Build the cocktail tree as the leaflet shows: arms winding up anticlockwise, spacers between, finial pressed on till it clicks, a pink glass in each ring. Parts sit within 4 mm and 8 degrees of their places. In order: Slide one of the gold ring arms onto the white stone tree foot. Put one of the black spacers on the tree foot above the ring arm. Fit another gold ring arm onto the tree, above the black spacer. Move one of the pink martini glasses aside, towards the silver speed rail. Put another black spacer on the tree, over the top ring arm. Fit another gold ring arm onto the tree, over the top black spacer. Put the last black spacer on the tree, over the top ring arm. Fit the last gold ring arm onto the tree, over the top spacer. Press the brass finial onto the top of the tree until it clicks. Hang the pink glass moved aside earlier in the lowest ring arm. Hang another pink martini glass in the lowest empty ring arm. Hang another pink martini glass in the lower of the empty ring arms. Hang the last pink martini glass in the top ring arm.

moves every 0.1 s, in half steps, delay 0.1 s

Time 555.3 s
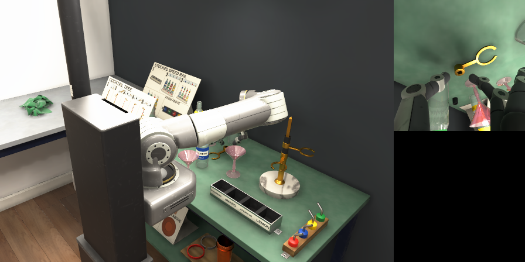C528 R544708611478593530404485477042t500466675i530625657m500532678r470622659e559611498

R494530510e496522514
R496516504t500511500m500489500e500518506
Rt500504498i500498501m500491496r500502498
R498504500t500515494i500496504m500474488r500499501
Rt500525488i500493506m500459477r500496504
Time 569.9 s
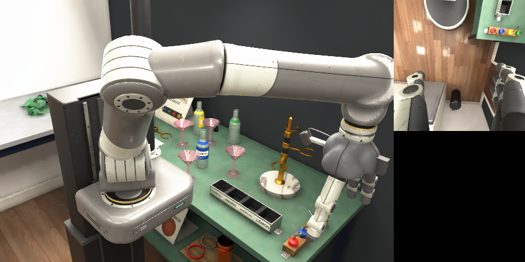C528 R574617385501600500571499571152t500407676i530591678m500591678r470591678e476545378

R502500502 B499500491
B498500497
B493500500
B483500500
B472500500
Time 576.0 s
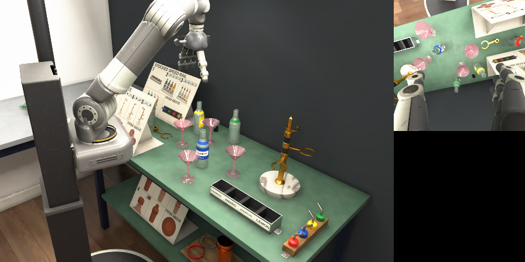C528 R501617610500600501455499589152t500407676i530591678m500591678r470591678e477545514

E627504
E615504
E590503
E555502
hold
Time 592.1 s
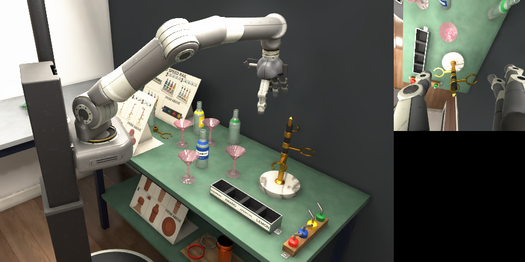C528 R574627556510599505551490585150t500414678i530616664m500587679r470617663e487557494

Rt500495498
R498502503500498500500t500502499m500496500
R484506518500488500500t500512499m500487500e502504497
R466512535500478500500
R448520553500468500500t500510499m500489500
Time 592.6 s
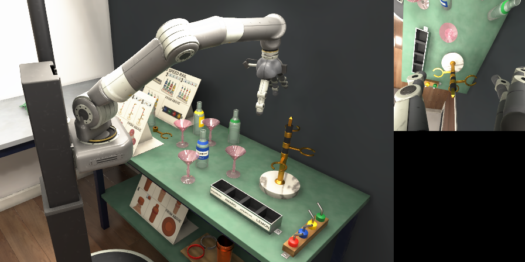C528 R572627558510599506548490587149t500413677i530622660m500585678r470625657e487558494

R436524564498460499500t500508500m500489500
R431528572498456499500t500507500m500488500e499500502
R427528575500454500500t500507500m500488500e506506501
R427530575503452499500t500507500m500488500
R429528576503452499500t500507500m500488500
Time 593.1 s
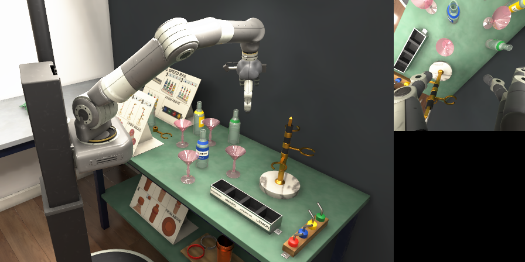C528 R552635578508599509507491599114t500427676i530622659m500564678r470625657e487557495

R427528575500454500500t500508500m500488500
R426530576500454500500t500508500m500488500e516514524
R429530576501454498500t500509499m500488500e522518525
R430528574503454499500t500509499m500488500e520516532
R427528575502454501500t500510500m500488500e519518538
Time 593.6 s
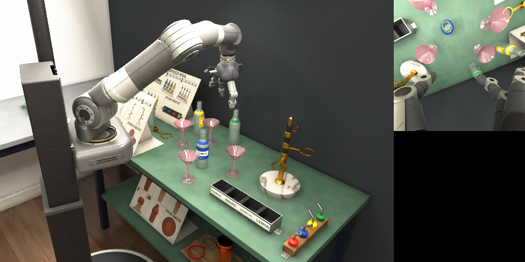C528 R534642597505599511466491594089t500436676i530622659m500548678r470625657e490559501

R426528576503454499500t500510500m500488500e520520543
R428528578503452499500t500510500m500495500e520520548
R427528575503454499500t500511500m500495500e518522554
R429528576503454499500t500512500m500496500e516526557
R429528576503454499500t500512500e515528563
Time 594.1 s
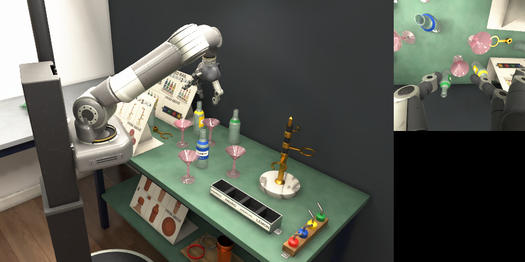C528 R513650619499599513428490569063t500449676i530622659m500535678r470625657e495565514

R429528576502454501500t500512500m500498500e511528568
R427530575502454501500t500501500m500497500e508528571
R427530575503452499500t500504499i500500499m500491498r500498502e504530573
R429528576503452499500t500501500i500503498m500499500r500500499e500532575
R430528574503454499500t500506499i500502498m500495498r500499501e496534578
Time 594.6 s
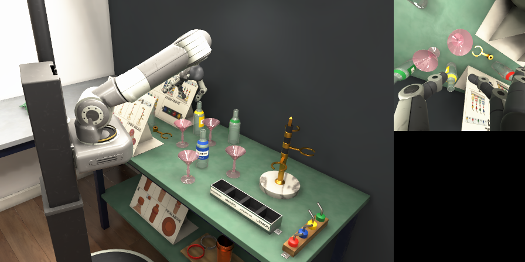C528 R493659640493599513405490529046t500460676i530622660m500530678r470624657e498572534

R430532570503456499500t500504500i500505496m500505501r500502498
R432534564502458501500
R433538557502460501500i500501499r500503497
R438542546502464501500
R442546537499466502500i500501499e487540555
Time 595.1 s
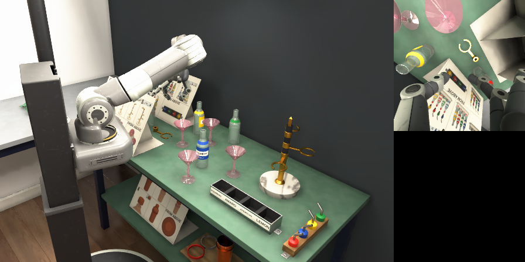C528 R471670660487599509402489483043t500465675i530623658m500531678r470623659e493583560

R448548526499470502500i500503497r500503497
R452552520499474502500i500503497
R455550512499478502500
R458550507499482502500i500503497
R463550498502488501500
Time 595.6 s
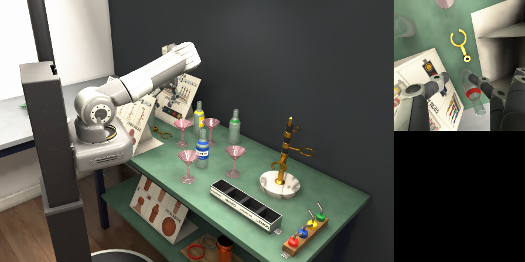C528 R457684666484599503410487458043t500465676i530622659m500532678r470622659e489593571

R469548490e508528503
R477540483503502499500
R482536479504506500500
R487532480504508500500
R489526484503508499500
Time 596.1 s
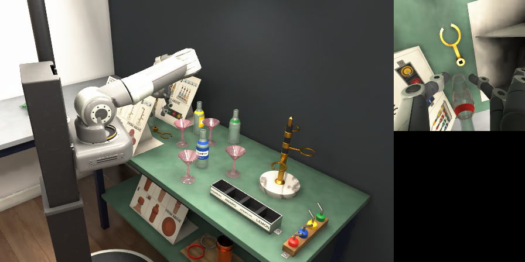C528 R451695663484599505411488457043t500465676i530622659m500532678r470622659e491597570

R493516489502504501500
R496506495
hold
R500500500
hold
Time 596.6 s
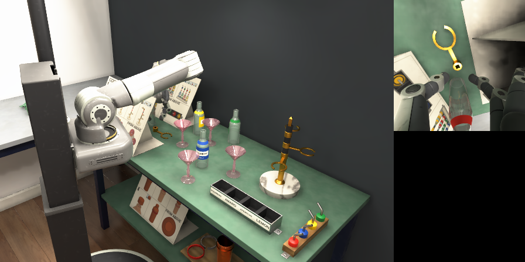C528 R449699661484598507409488460043t500465676i530622659m500532678r470622659e493598569

hold
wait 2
R498520499500502500500
R498542499
R500552500e503534507
R501552498t500503500i500502498m500496500r500503497e504534505
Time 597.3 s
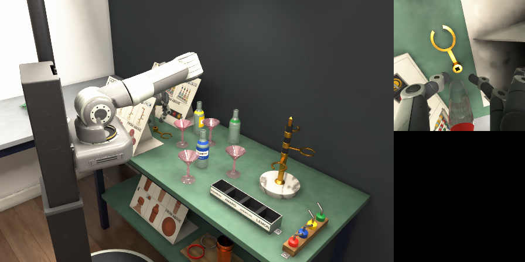C528 R449705661484598507409488460043t500465676i530622659m500532678r470622659e493603570

R501544498t500511500m500488500e502526504
R500532500t500511500m500488500e502518501
R500518500t500511500i500503497m500490500r500503497
Rt500504500m500499499
Rt500509497i500502498m500482493r500502499
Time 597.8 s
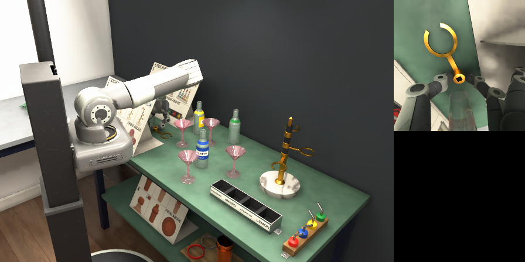C528 R449713661484598507409488460025t500474676i530621660m500523679r470621660e493607571

R498504499500500500500t500520492i500499501m500465483r500498501
Rt500529486i500495504m500453473r500494505
Ri500493506r500492506
R498498499t500530486i500492506m500454474r500492506
R500478500i500493505r500492506
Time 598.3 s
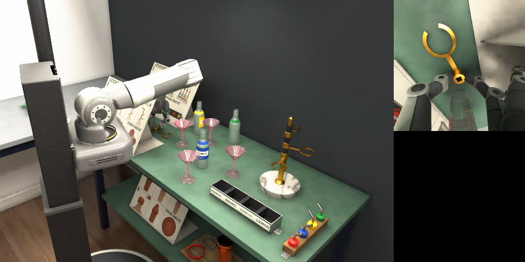C528 R449714661485599507409489460021t500476675i530617664m500521678r470617664e493607571

R502452501i500495503r500492505
R506428506r500492505
R510416511t500526488i500501499m500458477r500494504e497460489
R518408521t500529487m500454474r500494504e494462494
R524406527e488460500
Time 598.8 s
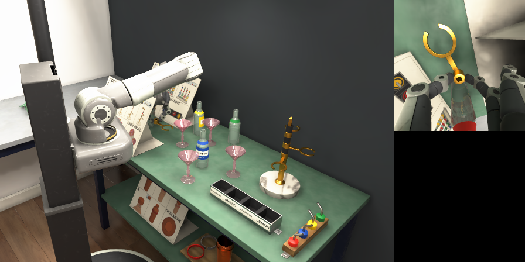C528 R450699662484598508409488460021t500476675i530603673m500521678r470605671e493599569

R526406530500502500500r500498501e483460504
R531404529500504500500t500529486r500501499e482460503
R543408518500510500500e488458493
R556414502500518500500r500499500e497458479
R569430477500528500500e512462458
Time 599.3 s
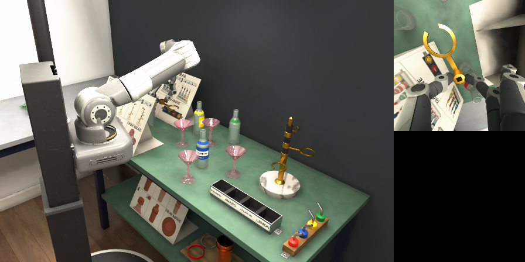C528 R459673669484598508407488464021t500476675i530603673m500521678r470602673e489588568

R576448458500536500500r500497501e523466441
R580466444500542500500r500496502e526468429
R581478435498546499500e527474423
R580484432498546499500r500496502e523476422
R580484432500544500500
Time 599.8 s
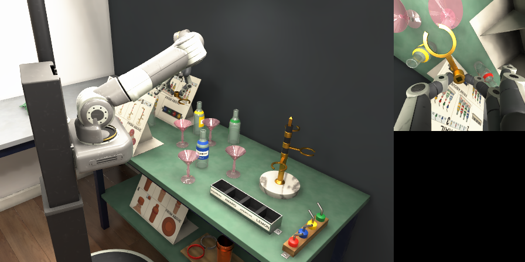C528 R482660656489598514401488504021t500476675i530603673m500521678r470598675e497577546

R578484431499544502500
R578484431497546501500
R579486434498546499500e506482433
R577484433498546499500
R577484433500544500500
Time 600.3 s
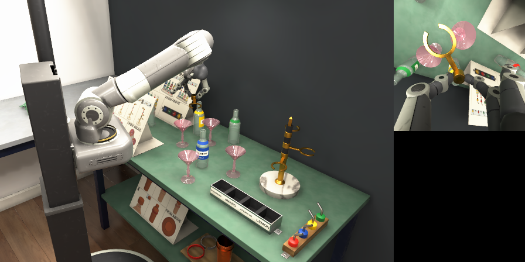C528 R505656637496598517412488546021t500476675i530603673m500521678r470596676e499571526

R577484433500544500500
R579484434497544501500e494488449
R579484434497546501500
R579484434500546500500
R577484433500544500500
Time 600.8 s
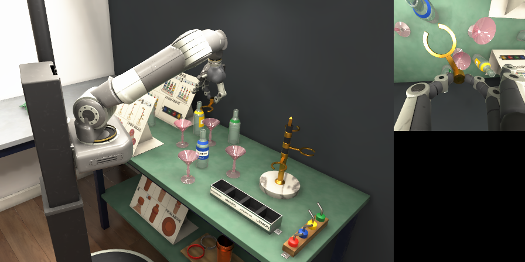C528 R525652620502598517437488577021t500476675i530603673m500521678r470596676e497568514

R577484433498544499500e493492465
R579484434498546499500
R579484434498546499500
R577480433498544499500
R574478431500544500500e492496479
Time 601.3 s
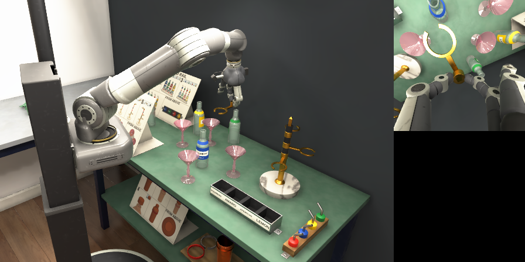C528 R547647601510598515477488596021t500476675i530603673m500521678r470596676e495565505

R571476429500544500500e493496477
R567472424498544499500e490492482
R562468423498544499500
R558464423500542500500
R554460421500540500500
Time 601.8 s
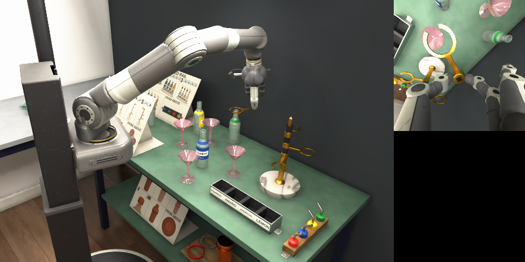C528 R567640580515598509519488597021t500476675i530603673m500521678r470596676e493563499

R554460418498540499500
R553460420498540499500e495496492
R552460421498540499500e501502494
R553460420500540500500
R552464421500540500500
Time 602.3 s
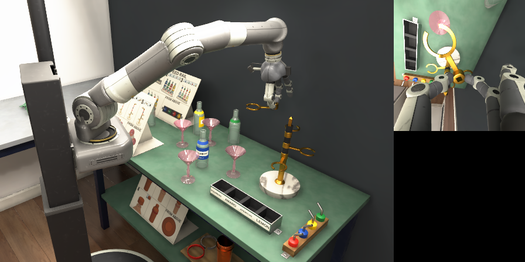C528 R582629558518598503555488582021t500476675i530603673m500521678r470596676e491561497

R546470430498538499500
R536490447498528499500
R524508465498516499500
R512512481500508500500
R504504493500504500500
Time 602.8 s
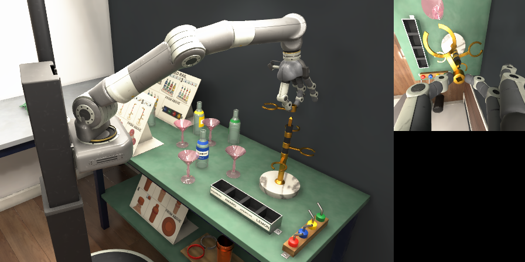C528 R594625541518598498577488562021t500476675i530603673m500521678r470596676e493563499

R501500498
hold
hold
hold
R496504507500502500500
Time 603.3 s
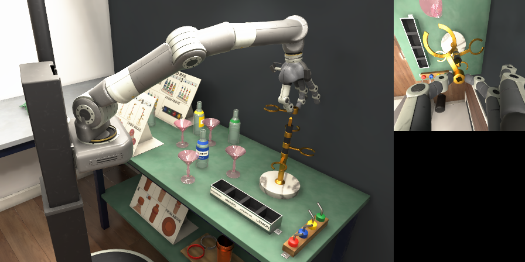C528 R594625539518598497578488561021t500476675i530603673m500521678r470596676e493563499

R494512513499504502500
R497514512
R497516508
R497518501
R498518499502502501500e505512492
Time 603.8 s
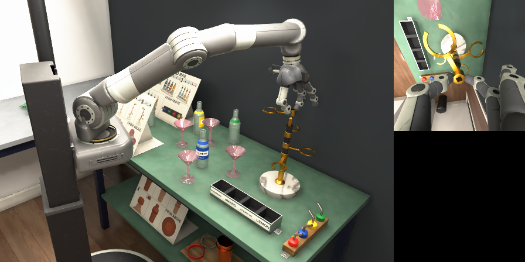C528 R594629542517599496580489560021t500476675i530603673m500521678r470596676e494564500

R500520500e505512492
R500522500e504508493
R500522500e504506493
R500522500
R500514500
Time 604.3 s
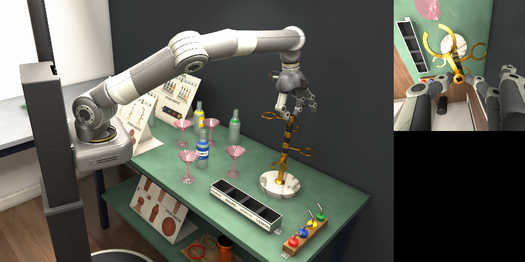C528 R594636542516599497580489559021t500476675i530603673m500520678r470596676e495567497

hold
hold
R500512500t500528487i500505497m500458477r500498500
R500524500t500519492i500504498m500470486r500499500
R500520500t500507498i500501499m500489497
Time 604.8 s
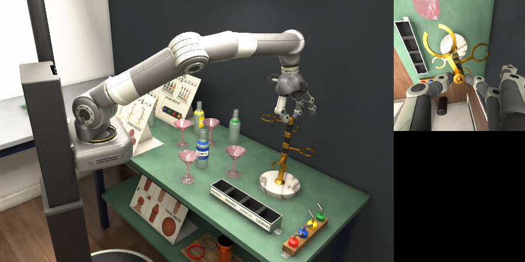C528 R594639542516599497580489559021t500476675i530605672m500521678r470594676e496568497

Rt500499500i500498501m500501500r500502500
Rt500498500m500502500
Rt500497500i500496503m500502500
Rt500496500m500503500
Rt500491500i500511493m500510500r500514492
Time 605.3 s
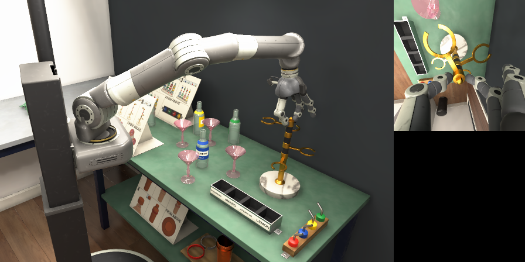C528 R594640542516599497580488559028t500472675i530602674m500524678r470596676e496568496

Rt500493500i500516489m500508500r500520487
Rt500496501i500513491r500520487
Ri500513490r500515489
Rr500511492
Ri500508493r500507494
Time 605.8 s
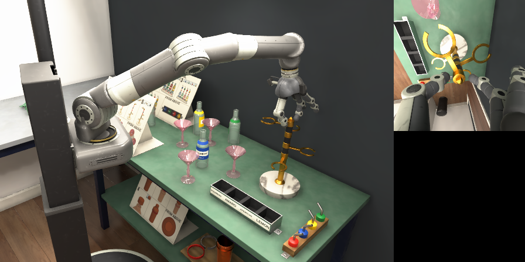C528 R594640542516599497580488559042t500466676i530620661m500532678r470620661e496568496

hold
Rr500502498
hold
R498498503
R489488514
R479474529
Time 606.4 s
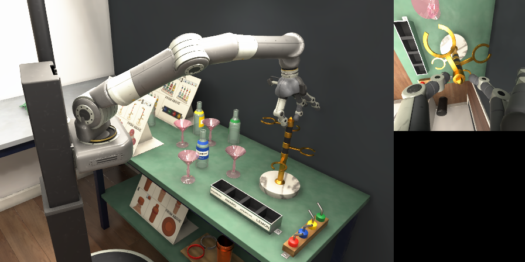C528 R593640542516599497580489559042t500466676i530624657m500532678r470624657e495567497

R470464540
R466460547500498500500
R466454550500496500500e487478518
R465450549500494500500e487478518
R469458542499494502500e487480518
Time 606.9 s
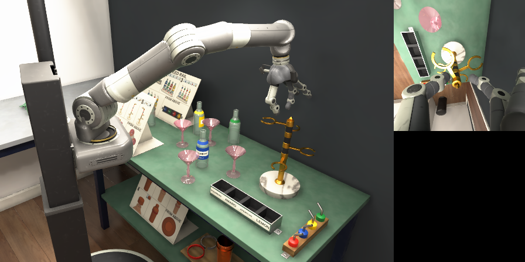C528 R585629554517599497579488560042t500466676i530624657m500532678r470624657e491560501

R477466533499494502500e489484517
R489482517e495494508
R497494505
hold
hold
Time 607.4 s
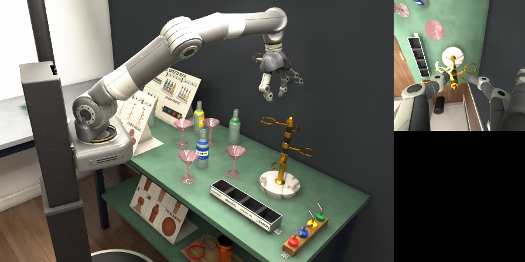C528 R580623560516599497577489563042t500466676i530624657m500532678r470624657e489558504

Rt500499500
Rt500491503i500496504m500509503r500496504
Rt500472506i500485512m500526505r500485512
Rt500454503i500475517m500546502r500473518
Rt500450497i500472516m500547497r500475515
Rt500465495i500479511m500531496r500479511
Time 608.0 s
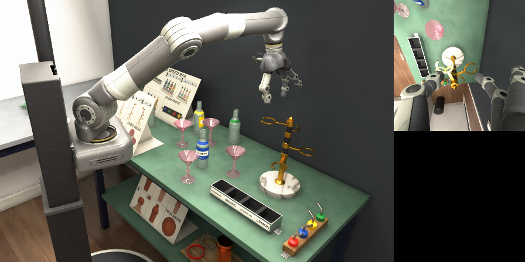C528 R580623560516599497577489563106t500436682i530607671m500565683r470606671e489558504

Rt500481495m500518496r500489505
Rt500491497i500495502
hold
R496500502t500501498i500495500m500497499r500495500
R480504516500498500500t500511499i500488500m500488500r500487500
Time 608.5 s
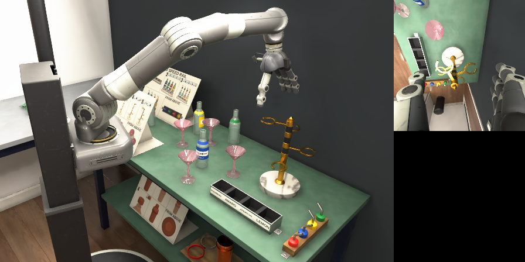C528 R580623560516599497577489563152t500408677i530590678m500590678r470591678e489558504

R463508533i500488500r500488500
R445510550498496499500t500510499i500489499m500489499r500489499
R432512564497494501500t500508500i500489500m500490500r500489500
R423514570499494502500t500507500i500489500m500489500r500488500e486484510
R420516571499494502500t500506500i500488500m500488500r500488500e488488511
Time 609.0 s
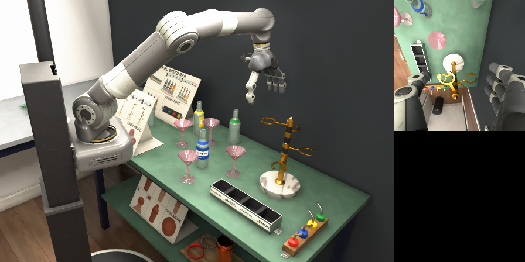C528 R567625573516599497574490566126t500423676i530572678m500573678r470572678e485553505

R420516571499494502500t500506500i500488500m500489500r500488500e488488519
R421514573499494502500t500507500i500488500m500489500r500488500e491488522
R421516573499494502500t500508499i500488500m500489500r500488500e493490526
R420516571499494502500t500509499i500488500m500489500r500488500e494494529
R419516572499494502500t500510500i500488500m500488500r500488500e495496535
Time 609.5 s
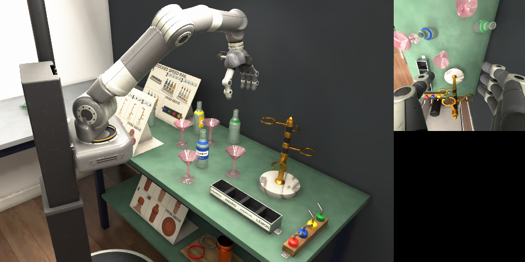C528 R546630591516599496571491570103t500431676i530556678m500558678r470556678e483550511

R419516572499494502500t500510500i500488500m500488500r500488500e497498538
R421516573499494502500t500511500i500488500m500488500r500488500e498500541
R422516572499494502500t500511500i500488500m500488500r500488500e500502545
R420516571499494502500t500511500i500495500m500490500r500495500e499506547
R420516571499494502500t500512500i500495500m500495500r500495500e499508551
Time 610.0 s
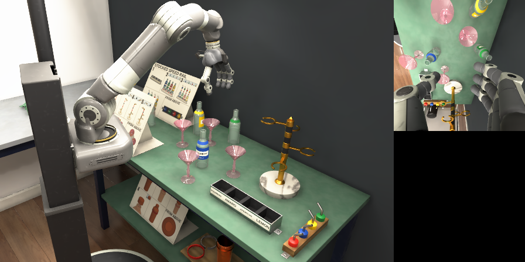C528 R522635613515599495567493574069t500446676i530537678m500539678r470537678e482550525

R422516572500492500500t500512500m500496500e498510556
R421516573500492500500t500512500e496510559
R419516572499494502500t500501500e494514562
R422514572499494502500t500503499i500497499m500497499r500497499e492516566
R422514572500494500500t500501500i500499500m500499500r500499500e489518566
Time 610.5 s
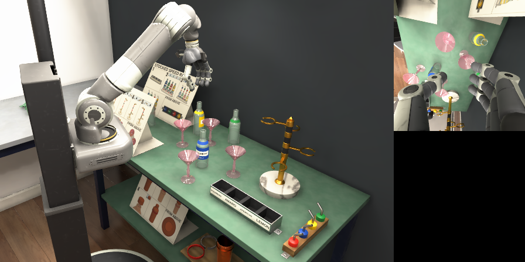C528 R499639633515599494562495578051t500459676i530534678m500534678r470534678e480553542

R422516572500494500500t500506499i500498499m500498499r500498499e485520569
R420516571499494502500t500509499i500497500m500497500r500497500e482522571
R419516572499494502500t500501500i500501500m500501500r500501500e478526573
R420516571500494500500t500503500i500499500m500499500r500499500e473528573
R420516571500494500500t500500501i500502500m500502500r500502500e468528574
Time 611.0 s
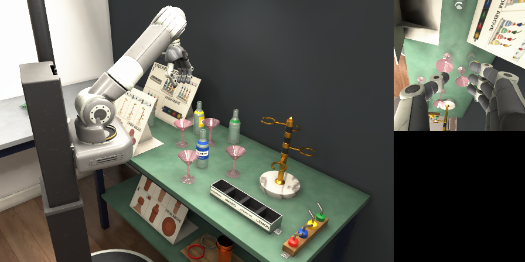C528 R477644654515599493557497582044t500464675i530532678m500531678r470531678e474560563

R422516572500494500500m500502500e462532575
R421516573500494500500e457536577
R419516572500494500500e449536574
R420516571500492500500e443538573
R423520570500492500500e438544569
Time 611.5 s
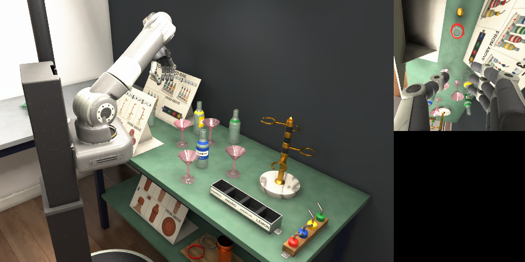C528 R457648672515599493553498584045t500465676i530533678m500533678r470533678e463568580

R427526568500494500500e435550566
R431536561500494500500e438552558
R438546553500494500500e442556551
R449556544503494499500
R459566536
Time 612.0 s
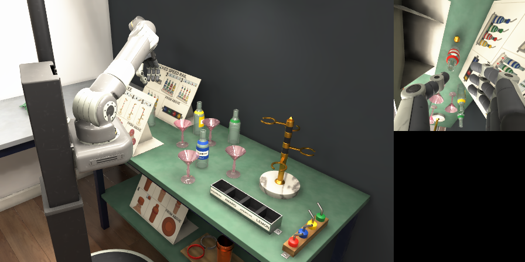C528 R435658691515599492548500588045t500465676i530533678m500534678r470533678e443586600

R471570524503496499500
R478574517502496501500
R481574512503496502500
R483572508
R484566499503498499500
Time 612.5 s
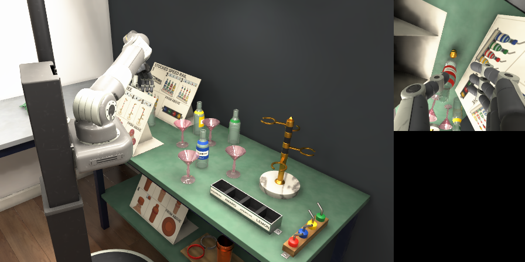C528 R427679697515599494545499590045t500465676i530533678m500534678r470533678e438598606

R485560493500498500500e511528502
R488554485e515524502
R489548484500498500500e514514500
R489540484498498499500e511514497
R491530485e507510500
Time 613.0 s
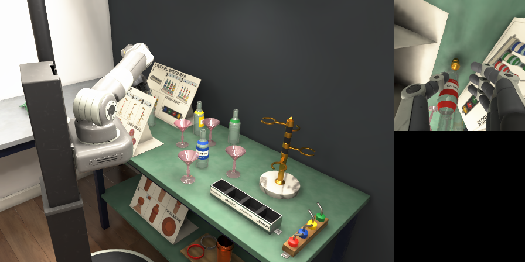C528 R424693694516599494543499590045t500465676i530533678m500534678r470533678e440603606

R496520491
R500510496
R499502497
hold
hold
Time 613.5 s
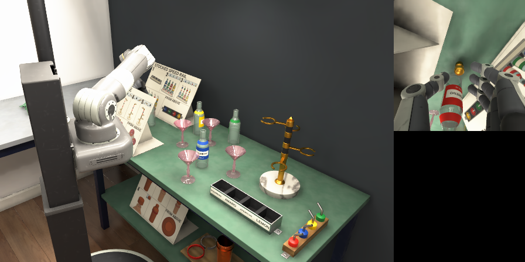C528 R423698692516598493543499590045t500465676i530533678m500534678r470533678e441604606

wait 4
R499500497
hold
hold
hold
R504520498500496500500
R508540495499492502500
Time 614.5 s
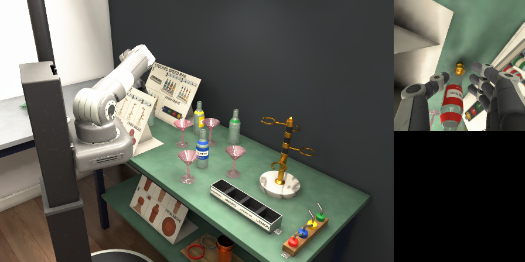C528 R422698692516598493543499590045t500465676i530533678m500534678r470533678e442604606

R509550496499492502500
R509550496t500505499i500497500m500496500r500497500
R506542494500498500500t500513499i500489500m500488500r500489500
R504530498
R503516499t500512500i500489500m500488500r500489500
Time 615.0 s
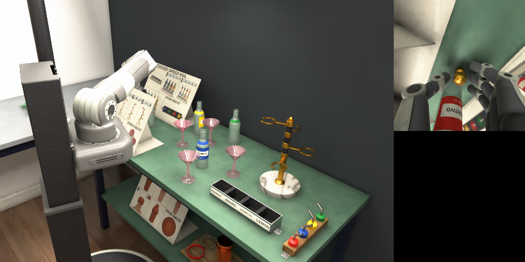C528 R425711691516599493538500592038t500468676i530530678m500530678r470530678e443610607

Rt500502500i500499500m500499500r500499500
R501500498t500510496i500496498m500495498r500496498
Rt500520491i500491497m500490496r500492497
Rt500528486i500486495m500484494r500487495
Rt500524488i500489496m500483494
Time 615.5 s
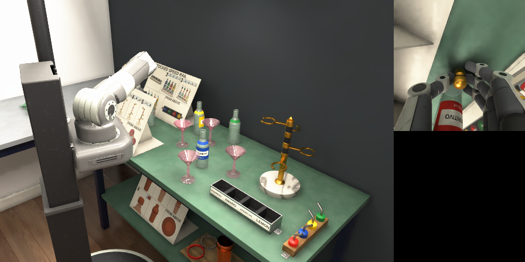C528 R425713690516599493538500592018t500482673i530517676m500524678r470517676e443611607

Rt500519492i500493498m500479493r500492498
Rt500511496i500498500m500476492r500498500
R501500503t500506499i500502502m500477493r500501502
R496480502t500503500i500504502m500479494r500504502
R493456503i500504502m500481494r500504502e499478497
